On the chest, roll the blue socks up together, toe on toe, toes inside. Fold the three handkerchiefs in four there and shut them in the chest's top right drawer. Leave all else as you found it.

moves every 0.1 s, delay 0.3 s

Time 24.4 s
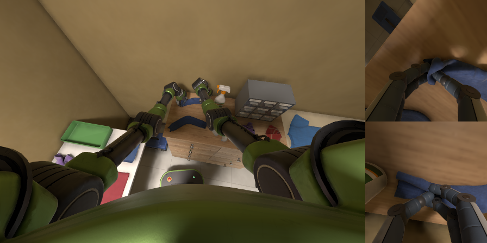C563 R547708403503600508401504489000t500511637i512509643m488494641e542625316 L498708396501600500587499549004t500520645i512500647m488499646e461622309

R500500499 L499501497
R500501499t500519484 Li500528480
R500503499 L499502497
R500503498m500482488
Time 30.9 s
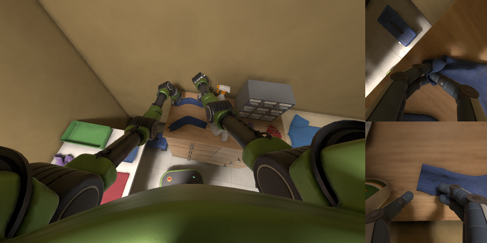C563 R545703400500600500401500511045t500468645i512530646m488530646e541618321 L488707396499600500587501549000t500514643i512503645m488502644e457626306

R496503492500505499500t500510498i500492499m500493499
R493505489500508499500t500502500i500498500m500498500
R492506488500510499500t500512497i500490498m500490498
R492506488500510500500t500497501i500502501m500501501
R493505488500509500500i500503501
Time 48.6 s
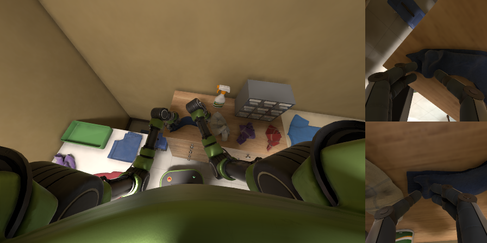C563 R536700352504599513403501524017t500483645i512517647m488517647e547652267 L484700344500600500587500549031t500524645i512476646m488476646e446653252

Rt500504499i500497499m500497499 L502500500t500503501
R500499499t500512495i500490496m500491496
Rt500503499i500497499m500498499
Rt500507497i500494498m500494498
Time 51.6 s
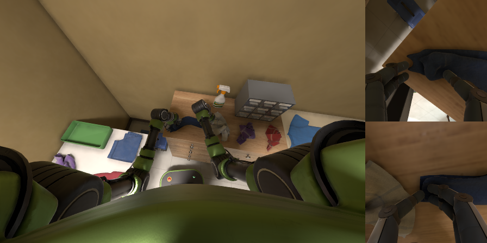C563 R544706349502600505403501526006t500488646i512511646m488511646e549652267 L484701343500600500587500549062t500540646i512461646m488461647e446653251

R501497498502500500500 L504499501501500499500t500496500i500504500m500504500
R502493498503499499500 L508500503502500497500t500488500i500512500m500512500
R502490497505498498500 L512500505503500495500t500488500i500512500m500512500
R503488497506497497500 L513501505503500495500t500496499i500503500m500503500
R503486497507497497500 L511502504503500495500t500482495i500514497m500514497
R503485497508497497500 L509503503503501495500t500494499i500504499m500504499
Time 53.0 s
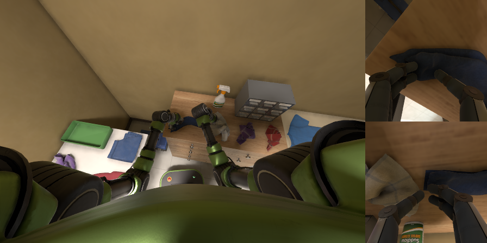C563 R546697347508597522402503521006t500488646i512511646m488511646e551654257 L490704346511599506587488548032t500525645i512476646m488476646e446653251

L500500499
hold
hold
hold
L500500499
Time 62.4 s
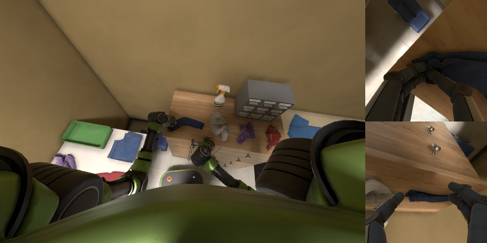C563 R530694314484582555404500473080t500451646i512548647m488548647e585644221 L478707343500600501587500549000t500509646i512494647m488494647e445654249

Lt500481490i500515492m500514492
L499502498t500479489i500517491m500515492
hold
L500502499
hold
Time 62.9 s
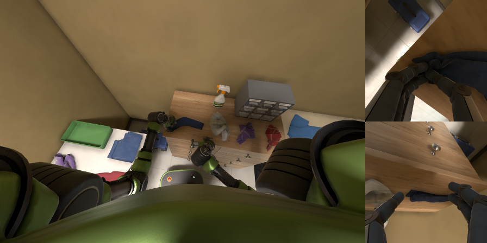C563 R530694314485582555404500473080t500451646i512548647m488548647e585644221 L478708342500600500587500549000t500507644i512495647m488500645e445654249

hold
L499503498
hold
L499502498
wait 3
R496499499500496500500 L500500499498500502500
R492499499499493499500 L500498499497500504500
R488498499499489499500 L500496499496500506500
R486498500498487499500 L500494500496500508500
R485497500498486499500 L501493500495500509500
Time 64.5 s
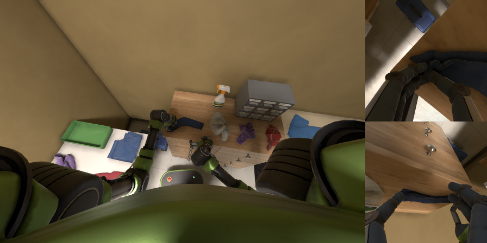C563 R525694314478583551408501460080t500451646i512548647m488548647e585644221 L478706342492600496587509548000t500506644i512495647m488501645e446653252

R484498501500486499500 L505494502493500512500
R486498501500487499500 L506495502493500512500
R487499501500489499500 L505496502494500510500
R491499500500492499500 L503497501496500507500
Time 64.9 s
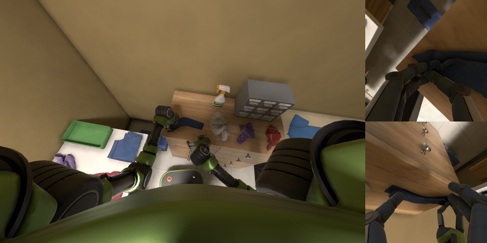C563 R520693315473584546416502447080t500451646i512548647m488548647e584644222 L479704343480597488585523547000t500506644i512495647m488501645e449652259

L502498501498500504500
R497499499
L500499499
hold
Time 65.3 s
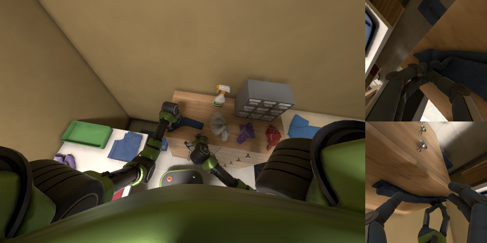C563 R516693315468585542423503436080t500451646i512548647m488548647e583645222 L480703343469593482582536545000t500505644i512495647m488501645e452650265

hold
L495500498502500497500
L491500498504500493500
L487500497506500490500
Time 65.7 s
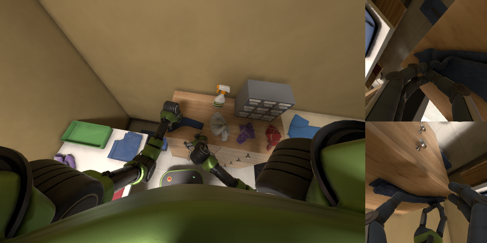C563 R515693315468585542424503435080t500451646i512548647m488548647e583645222 L480703343467593481581538545000t500505644i512495647m488501645e453650266

L486501496507500488500
L485501495507500487500
L486503495508500487500
L488504495508500487500
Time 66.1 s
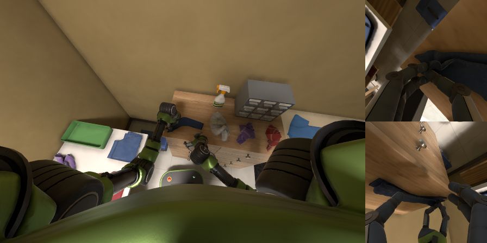C563 R515693315467585542424503435080t500451646i512548647m488548647e583645222 L478703343472595484583532546000t500505644i512495647m488501645e451651262

L489505496508500487500
L490505496507500488500
L492505496506500489500
L495504497504500492500
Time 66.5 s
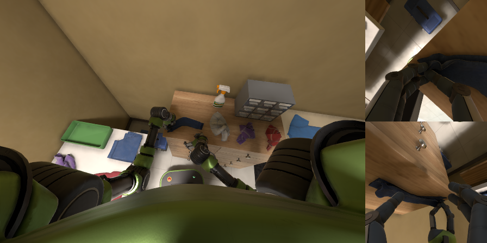C563 R515693315468585542424503435080t500451646i512548647m488548647e583645222 L474704342488599493587514548000t500505644i512495647m488501645e447653255

hold
hold
hold
hold
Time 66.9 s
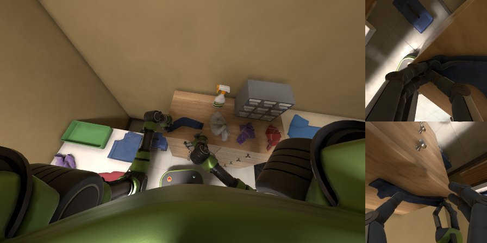C563 R515693315468585542424503435080t500451646i512548647m488548647e583645222 L472706342499600499588501548000t500505644i512495647m488501645e445654249

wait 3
L499497498500500501500t500484491i500515492m500510494
L499496498499500502500t500498497i500502497m500496499
L500494498498499503500t500517501i500484500m500478502
L500493498498499504500t500526502i500475500m500475502
L500492498498499504500t500526503i500475501m500474502
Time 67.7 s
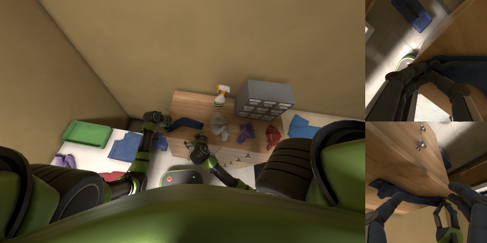C563 R515693315468585542424503435080t500451646i512548647m488548647e583645222 L472706342500600499588500548000t500505644i512495647m488501645e444654248

L500492498498499504500t500514501i500486500
L500492498498498503500t500505500m500492500
L501492498499498503500
L501492498499498503500
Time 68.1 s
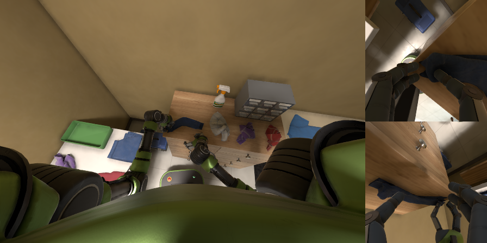C563 R515693315468585542424503435080t500451646i512548647m488548647e583645222 L472705341497600497587504549027t500523645i512479647m488481646e445654249

L501493498499499503500
L500495499499499502500
L500497499
hold
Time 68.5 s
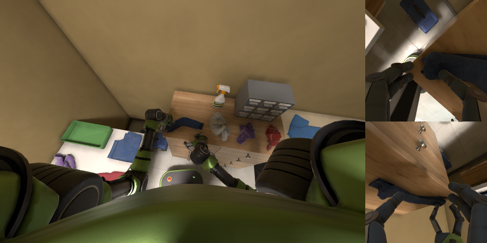C563 R515693315468585542424503435080t500451646i512548647m488548647e583645222 L472702341493600495586508550045t500532646i512469647m488470647e445653250

hold
L499503498
L498507497
L497511496
L498512497
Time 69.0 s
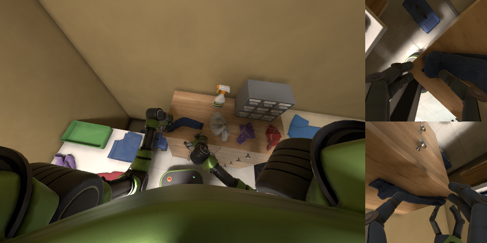C563 R515693315468585542424503435080t500451646i512548647m488548647e583645222 L472701340491599494585510551045t500532646i512469647m488470647e445653250

L499512498
L499511498
L499508499
hold
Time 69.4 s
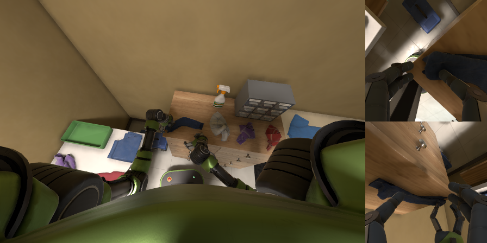C563 R515693315468585542424503435080t500451646i512548647m488548647e583645222 L471704340491599494585511551046t500532646i512469647m488470647e445654250

L500502499t500499500
hold
hold
hold
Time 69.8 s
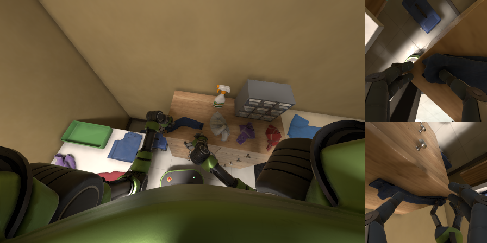C563 R515693315468585542424503435080t500451646i512548647m488548647e583645222 L471706340491599494585510551045t500532645i512469647m488470647e445654249

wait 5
Lt500501500
hold
hold
L499501499
hold
hold
L498501497
L496501494
L494501492499499501500
L492501489499498501500t500500501
L490501488
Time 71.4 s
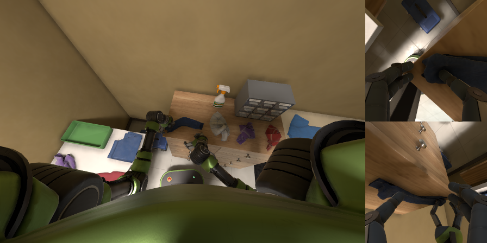C563 R515693315468585542424503435080t500451646i512548647m488548647e583645222 L471707340491599495585510551045t500532645i512469647m488470647e445654249

L489501487500499500500t500499501
L489502487
L489502487500500499500t500498500
L488502486502500497500
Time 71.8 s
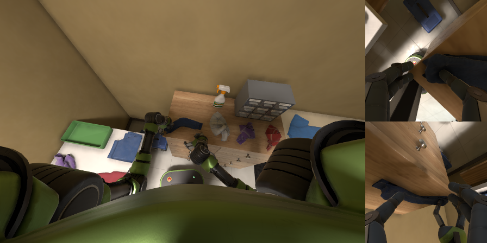C563 R515693315468585542424503435080t500451646i512548647m488548647e583645222 L469706337491599494585510552046t500533646i512469647m488470647e444654247

L488503486504500494500
L488504486506500490500
L488504487508500487500
L489504489509500485500t500499499
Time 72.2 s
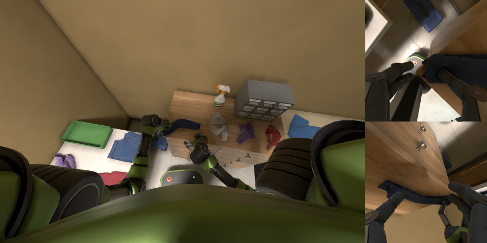C563 R515693315468585542424503435080t500451646i512548647m488548647e583645222 L466707334494600496585508553045t500532646i512469647m488470647e443654242

L490503490510500485500
L492503491510499485500
L493503492510499484500
L494505493510500484500
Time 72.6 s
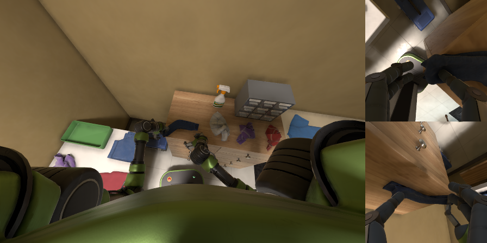C563 R515693315468585542424503435080t500451646i512548647m488548647e583645222 L463708330508600504585491552045t500531646i512469647m488470647e443654234

L494506494511500484500t500501500
L494507494511500485500
L495507494510500485500
L496508495509500485500
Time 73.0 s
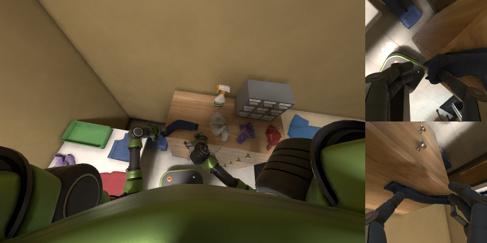C563 R515693315468585542424503435080t500451646i512548647m488548647e583645222 L461709328525596514581471551044t500531645i512469647m488470647e445653227

L497508496509500486500
L497508497509499486500
L498507497509500487500
L498507498508500487500t500499501
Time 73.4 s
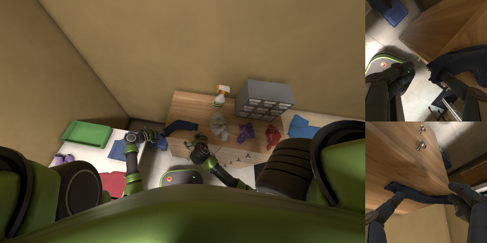C563 R515693315468585542424503435080t500451646i512548647m488548647e583645222 L460711327540588524575453547045t500532645i512469647m488470647e448652224

L499507498508500488500
L499506499506500490500
L500504499t500497500
hold
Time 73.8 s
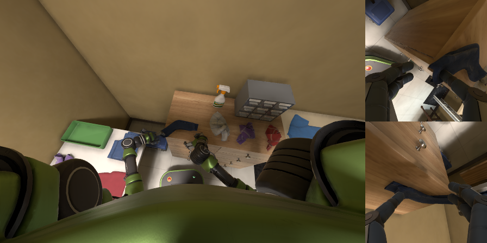C563 R515693315468585542424503435080t500451646i512548647m488548647e583645222 L459713326551580532568440542047t500533645i512469647m488470647e450652226

Lt500496499
Lt500495499
hold
Lt500495499
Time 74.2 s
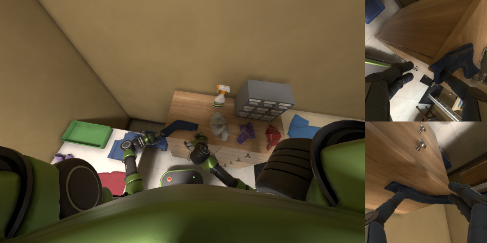C563 R515693315468585542424503435080t500451646i512548647m488548647e584645222 L459714326558573536562432539047t500534646i512469647m488470647e450653228

L500500499
L501497500500500499500t500495499
L503495500501500499500t500495499
L505495502501500498500t500495500
L507497503t500497500
L507499504
L506501503t500502500
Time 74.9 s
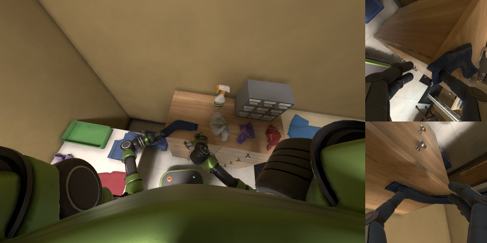C563 R515693315468585542424503435080t500451646i512548647m488548647e583645222 L460713327559572536561431538044t500530645i512469647m488470647e450653227

L504505502t500504500
L502506501
Lt500503501
hold
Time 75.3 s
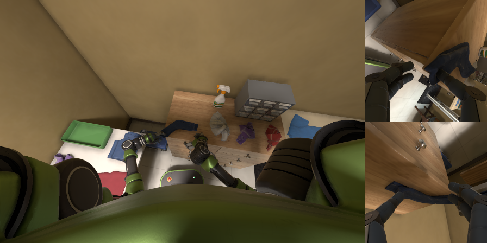C563 R515693315468585542424503435080t500451646i512548647m488548647e584645222 L461713327560571537560430538041t500528645i512469647m488470647e450653227

hold
hold
hold
Lt500498500
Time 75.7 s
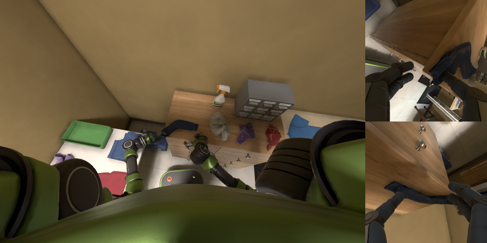C563 R515693315468585542424503435080t500451646i512548647m488548647e584645222 L462714328560571537560430538047t500533646i512469647m488470647e449653228

L501502499
Lt500497499
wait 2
L499501499t500497500
L497501498t500496500
L496502497
L494502496
L494502495t500495500
L494502495t500494499
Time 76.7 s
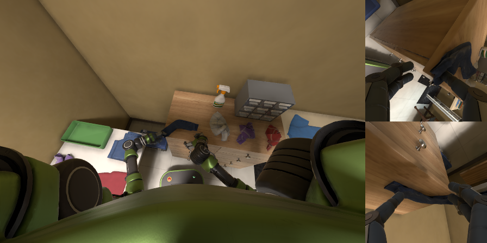C563 R515693315468585542424503435080t500451646i512548647m488548647e583645222 L462714328560571537560430538047t500534646i512469647m488470647e449653228

L495502495
Lt500493499
hold
Lt500493499
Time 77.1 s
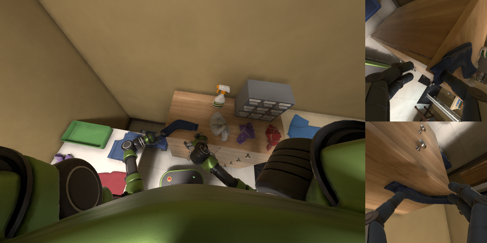C563 R515693315468585542424503435080t500451646i512548647m488548647e583645222 L460714327560571537560429538047t500534646i512469647m488470647e450653228

hold
Lt500492499
hold
L500500500t500498500i500505500m500505500
L501498500t500499500
L502495501t500499500i500505500m500505500
L503493501t500499500i500505500m500505500
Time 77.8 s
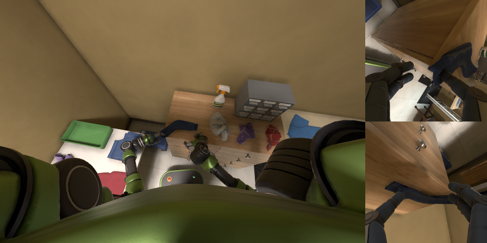C563 R515693315468585542424503435080t500451646i512548647m488548647e583645222 L459714326560571537560429538046t500533646i512470647m488470647e450653228

L503493501i500505500m500505500
L503494501i500505500m500505500
L503495501i500505500m500505500
L503496501i500505500m500505500
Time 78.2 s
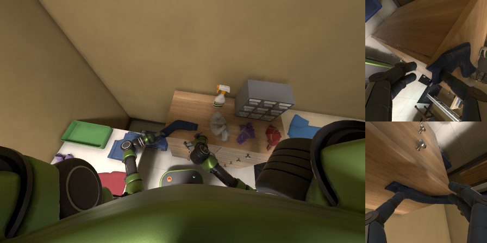C563 R515693315468585542424503435080t500451646i512548647m488548647e584645222 L460713327560571537560430538040t500533646i512476647m488476647e450653228

L503496501t500501500i500505500m500505500
L503496502i500505500m500505500
L503496502i500505500m500505500
L503496502i500505500m500505500
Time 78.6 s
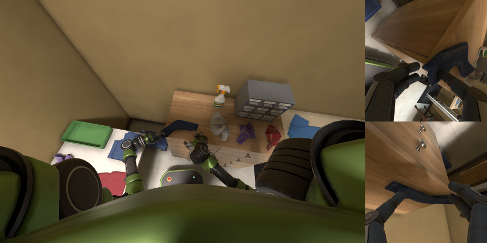C563 R515693315468585542424503435080t500451646i512548647m488548647e583645222 L461712327560571537560430538034t500533646i512481647m488481647e450652227

L503496501i500505500m500505500
L503496501i500505500m500505500
Li500505500m500505500
L502498500i500505500m500506500
